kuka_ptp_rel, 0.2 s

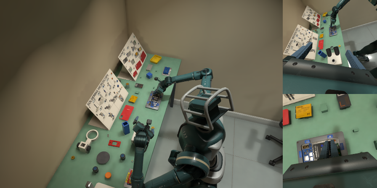R joints 49 92 -68 106 -105 39 21, 452 -489 54, 55 1 -84, 0 -100 0, 7. L joints 66 36 -22 124 -80 86 -34, 366 62 372, 17 -84 -52, -85 15 -51, 110. Torso joints 330. Base. Camera 131 756 1451, 23 -63 -74, -95 -31 -3

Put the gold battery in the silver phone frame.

R: PTP_REL {A1 2.36, A2 -6.59, A3 3.20, A4 -2.63, A5 -3.15, A6 7.00, A7 3.17}
R: GRIP(47.4)
